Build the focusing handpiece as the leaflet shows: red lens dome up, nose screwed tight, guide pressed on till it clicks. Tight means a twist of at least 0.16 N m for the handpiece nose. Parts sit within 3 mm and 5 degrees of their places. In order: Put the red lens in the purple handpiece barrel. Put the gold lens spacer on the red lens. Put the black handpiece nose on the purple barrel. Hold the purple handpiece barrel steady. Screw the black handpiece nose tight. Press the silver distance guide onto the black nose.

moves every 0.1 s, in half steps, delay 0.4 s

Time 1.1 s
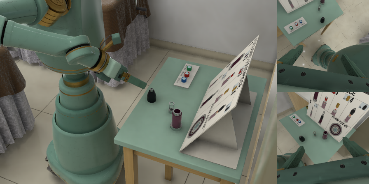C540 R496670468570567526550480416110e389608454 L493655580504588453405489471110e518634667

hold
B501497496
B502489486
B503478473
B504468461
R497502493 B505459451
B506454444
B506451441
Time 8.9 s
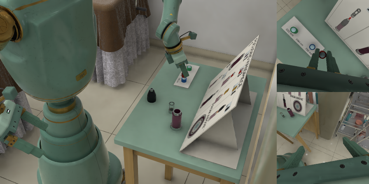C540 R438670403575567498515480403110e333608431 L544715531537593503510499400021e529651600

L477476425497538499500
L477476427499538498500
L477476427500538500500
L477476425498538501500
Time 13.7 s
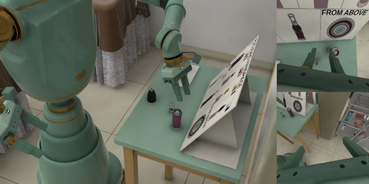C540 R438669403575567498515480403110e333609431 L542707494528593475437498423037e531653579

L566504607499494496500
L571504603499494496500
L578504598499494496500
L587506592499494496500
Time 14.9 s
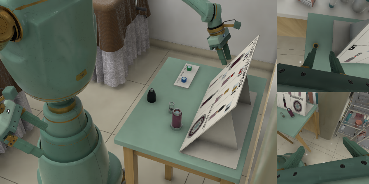C540 R438669403575567498515480403110e333608431 L593716554537590477446500416037e523651616

hold
hold
L499500498
L499504498
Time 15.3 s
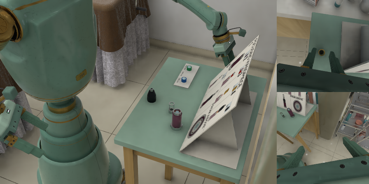C540 R438670403575567498515480403110e333608431 L596724554537590477447500415037e524654613

L502512499
L503520501501500497500
L503524503
L501524502
L500520500
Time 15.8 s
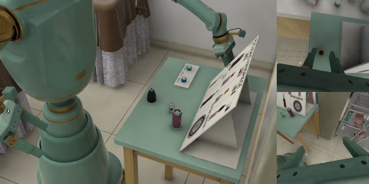C540 R438670403575567498515480403110e333608431 L596725554538590477447500415037e524654612

L500512500
hold
hold
L500500500502500499474
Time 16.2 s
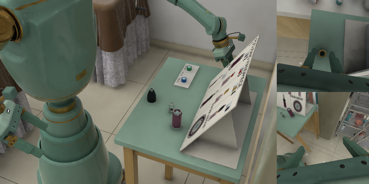C540 R438670403575567498515480403110e333608431 L597730554538589477447501415037e524657610

hold
L500500500500500500500
hold
L499498503
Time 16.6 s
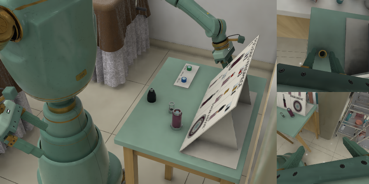C540 R438670403575567498515480403110e333608431 L597731554539589477447501415037e524657610

L499484503
L498466501
L488442496500502500500
L473424491500506500500
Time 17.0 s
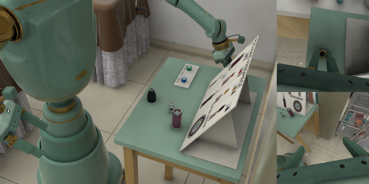C540 R438670403575567498515480403110e333608431 L597731554539589478447502415020e524657610

L447440485501506502500
L418468477501506502500
L401484473501506502500
L397488470501506502500
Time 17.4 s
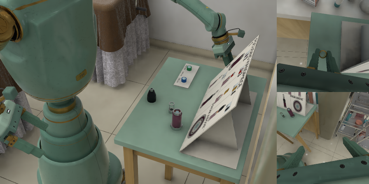C540 R438670403575567498515480403110e333608431 L594720553539589477446502416020e523652615

L398490465501508502500
L402490460501508502500
L408490448499506503500
L418490436499506503500
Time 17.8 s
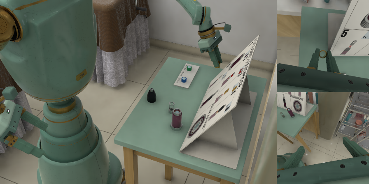C540 R438670403575567498515480403110e333608431 L575714548538589476442502418020e520649622

L431490424501508502500
L444490415500508500500e531514432
L454490406500506500500
L460490404500506500500
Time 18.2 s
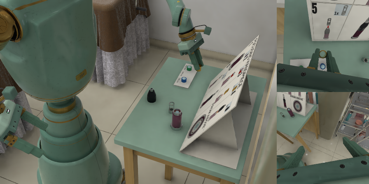C540 R437669403575567498515480403110e333608431 L555712536536589473438501421020e521650621

L461490403500506500500
L461490403500506500500
L461490403500506500500
L461490403500506500500
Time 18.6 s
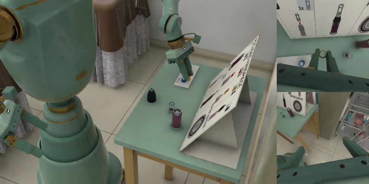C540 R438670403574567498515480403110e334608431 L545710516535590472434502425020e527654604

L462492410500506500500
L462496422
L467500444498502501500
L476504467
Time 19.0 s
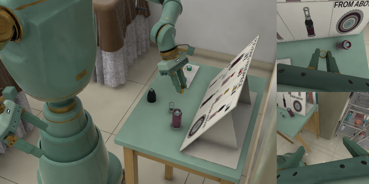C540 R438670403574567498515480403110e334608431 L536708495533590471431502428020e530656582

L488504486
hold
hold
hold
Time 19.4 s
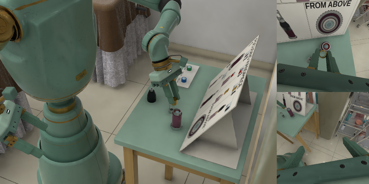C540 R437670403575567498515480403110e334608431 L529708482532590470430501429020e528657569

hold
L500498500499502498500
L505500496496502495500
L508502493493500494500
L507502491493498492500
L507502491493500492500
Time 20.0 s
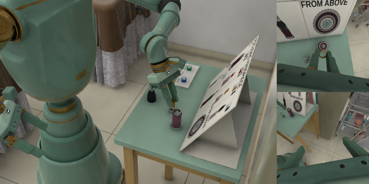C540 R438670403575567498515480403110e333608431 L529708481532590470430501429020e528657568

L507502491493500492500
L510502492493500492500
L510502492493500492500
L508502493491500493500
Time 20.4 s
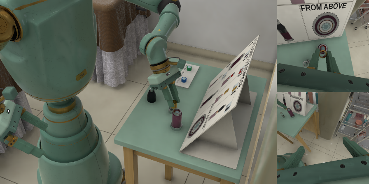C540 R438670403575567498515480403110e333608431 L531709479537586466430502429020e527659568

L504504494493500494500
L501508497
L498508501
L498504505501500502500
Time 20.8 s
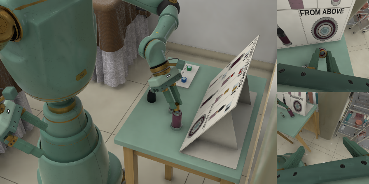C540 R438670403575567498515480403110e333608431 L533709477541582461430502429020e527661569

L498502505504500505500
L500504500510500509500
L501504497514500514500
L501506497515500516500
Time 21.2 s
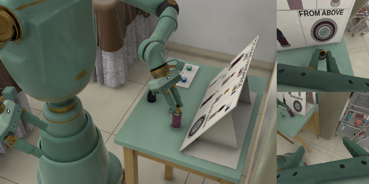C540 R438670403575567498515480403110e333608431 L533711477543580459429501429020e526662570

L499506498512500513500
L500502500507500506500
L500500500
hold
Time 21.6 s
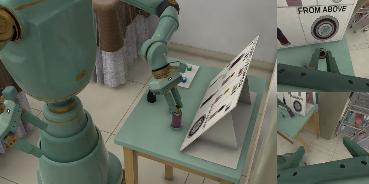C540 R438670403575567498515480403110e333608431 L533712477536587466429501429020e527660566

hold
L500500500500500500514
L500500500500500500512
hold
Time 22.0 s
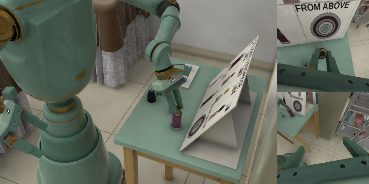C540 R437670403575567498515480403110e333608431 L533713477533590470429502429020e527659565

hold
R507502501501500497460 L497492503499498503522
R523512504503498492460 L491474510497494503500
R545524506507498486463 L489464515496474510500
R575538511513496480500 L487468520492442523500
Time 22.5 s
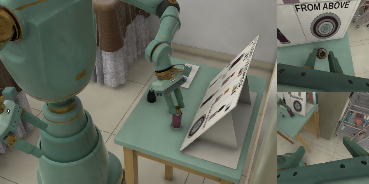C540 R438670403575567498515480403110e333608431 L533713477533590470429502429032e527659564

R594550519516494474500 L484480530489418532500
R602554528517496474500 L478492543488406535500
R599552538516496476500 L471500552490404534500
R597554548513496480500 L468504556490402534500
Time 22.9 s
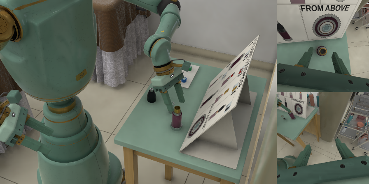C540 R445673404579561501515483403058e338617423 L531707479531591471441495420054e528656565

R593552555512496482500 L470504555491400532500
R590550563511496485500 L470506555495400530500
R588546568510496487500 L470504555496400527500
R582544575508496488500 L470504555499398524500
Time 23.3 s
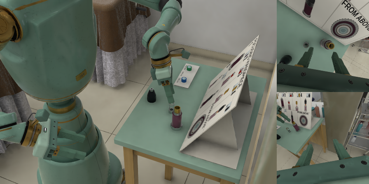C540 R467685410589544512517492402058e353637411 L526706488524595482509479403054e529654570

R577542579507496491500 L470504555503398523500
R573540585505496491500e602534496 L468504554504398520500
R569534591503494492500 L470510553506406519500
R565530597504494494500 L473524552505420517500
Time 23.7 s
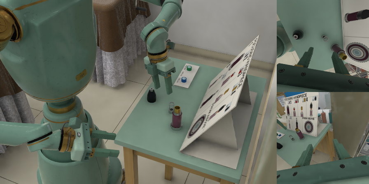C540 R487696424593533519520498402058e372652406 L520707500514598490577483439054e531650576

R560528601502494495500 L478534543503442512500
R554524603500492494500 L486534529502472506500
R548524599500492494500 L493524516501492502500
R542526582500494496500 L498512505501498502500
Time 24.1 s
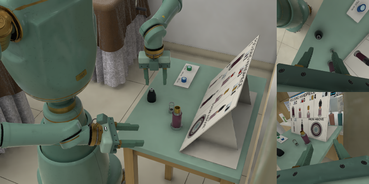C540 R504704444594526524525501403058e394660407 L513709511504600499600496506054e532647582

R535526561499496498500
R526524533e536518525
R513518512e519510514
R503508503e506506504
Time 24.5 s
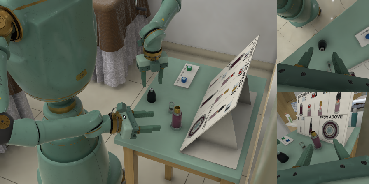C540 R516710465593521530530501405058e410670414 L511715517500600500597500526054e531649585

Re503502501
hold
R500498500
R505502502 L497504499
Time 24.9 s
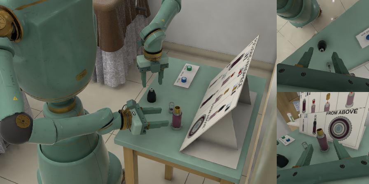C540 R521715471593521530531500405058e415673418 L511715517500600500597500526054e531649585

R514506509499500498500 L499516496501500497500
R526512516 L500530496e495526493
R537516517 L499544496
R542518520 L499548498
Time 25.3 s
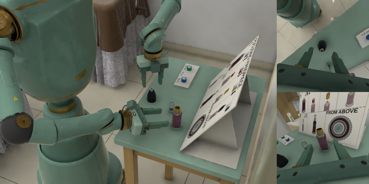C540 R521715471593521530531500405058e416673418 L511715517500600500597500526054e531650585

R536518516 L500540500
R528516510 L498530501
R522512506 L497522499
R513508506 L497514499
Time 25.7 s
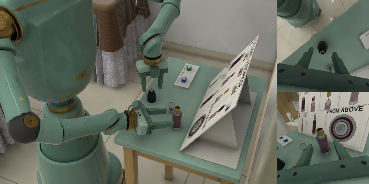C540 R528718475593520530531500405058e422677424 L511723516501600501597499526054e530656583

R505502502 L500506500
hold
hold
R500498500500500500466 L500498500500500500471
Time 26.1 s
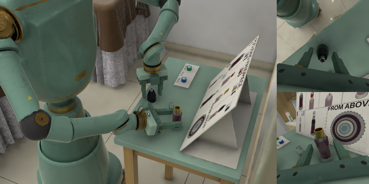C540 R534721477593521530531500405058e425680429 L511730516501600501597499526054e529659583

hold
hold
R498500501
L498490501
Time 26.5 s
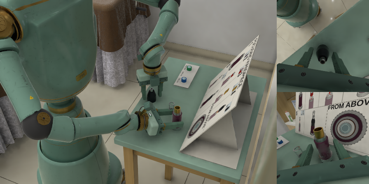C540 R534721477593521530531500405057e425680429 L511730516501600501597499526054e529659583

L498474501
L506456489500498500500
L519442467500496500500
L530438445500496500500
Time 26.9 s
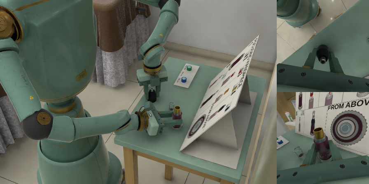C540 R535721477593521530531500405033e425680429 L511730516501600501597499526034e529659583

L536444429500494500500
L542446423500494500500
L543446420499494498500
L542446421499494498500
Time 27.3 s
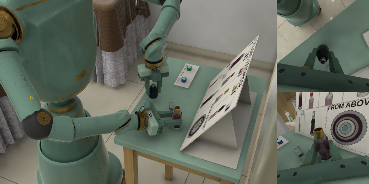C540 R535721477593520530531500405033e425680429 L514720511501600501596499528034e531652578

L542448421499494498500
L542458423497494499500
L541482425497496499500
L534504439
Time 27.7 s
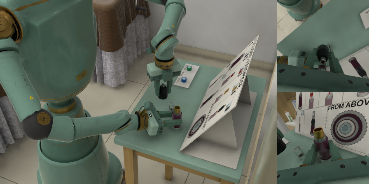C540 R535721477593520530531500405033e425680429 L523708494501600501595499532034e530645562

L521516461499498498500
L510516483
L502510495
hold
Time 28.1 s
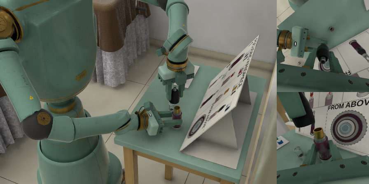C540 R535721477593520530531500405033e425680429 L532701477500600501594500535034e525643547

hold
hold
hold
hold
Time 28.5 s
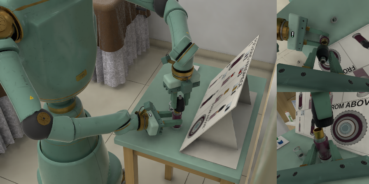C540 R535721477593521530531500405033e425680429 L534704473501600501593499536034e523644544

hold
L500500504
L497500510
L496500512
L496498512
L496500510
L498502512
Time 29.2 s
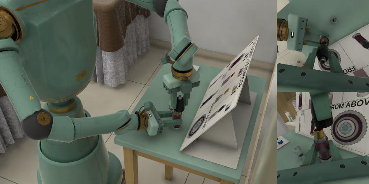C540 R535721477593521530531500405033e425680429 L534704474501600501593499536034e524644545

L498504512
L497506508
L497508503
L500510500
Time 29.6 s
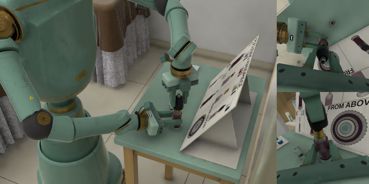C540 R534721477593520530531500405033e425680429 L533705477501600501593499536034e525644548

L500510500
L498508501
L500508500
L500510500
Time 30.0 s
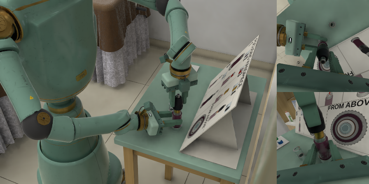C540 R534721477593520530531500405033e425680429 L533707478501600501593499536034e525645549

L497510499
L498510501
L500510500
L500510500
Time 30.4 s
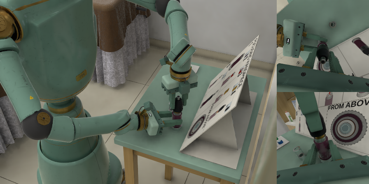C540 R534721477593520530531500405033e425680429 L533709478501600501593499536034e525647549

L500510500
L500508500
L500498500
hold
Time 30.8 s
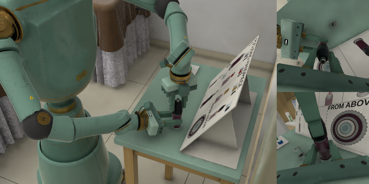C540 R534721477593521530531500405033e425680429 L533711478501600501593499536034e524648549

hold
hold
hold
hold
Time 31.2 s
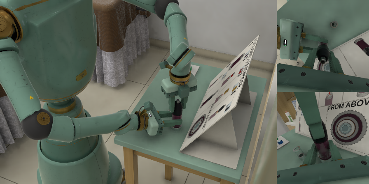C540 R534721477593520530531500405033e425680429 L533712478501600501593499536034e524648548

L500498500499544498500
L500498500499590498500
L500498500500604500500
L500500500500606500500
L502500499499606498500
L502500499499606498500
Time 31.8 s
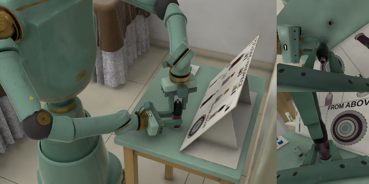C540 R535721477593520530531500405033e425680429 L533712478501600501600499504034e524650549

L502500499499606498500
L502500499497606499500
L502500499497606499500
L502500499499606498500
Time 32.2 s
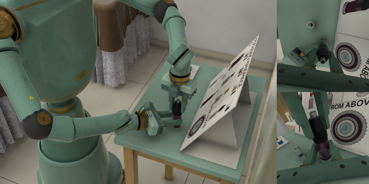C540 R535721477593521530531500405033e425680429 L532712478501600501572500430034e523653548

L502500499499606498500
L502500499497604499500
L502500499497606499500
L502500499499606498500
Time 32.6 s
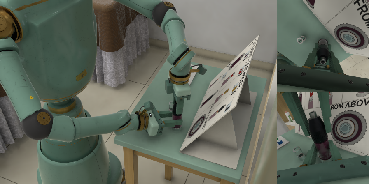C540 R535721477593521530531500405033e425680429 L532712478501600501498501400034e522657548

L502500499499606498500
L502500499497604499500
L501500497497606499500
L501500497499600498500
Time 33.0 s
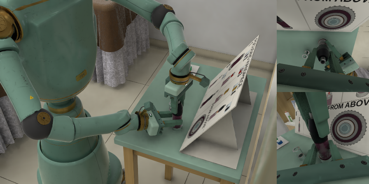C540 R535721477593521530531500405033e425680429 L532712478501600501426501432034e521659548

L501500497499560498500
hold
hold
hold
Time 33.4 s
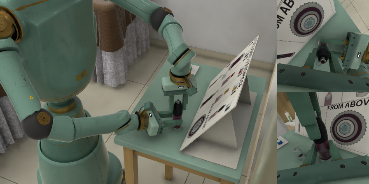C540 R535721477593520530531500405033e425680429 L532712478501600501400501504034e520662548

L500500500500500500500
hold
hold
hold
L500498500500500500500
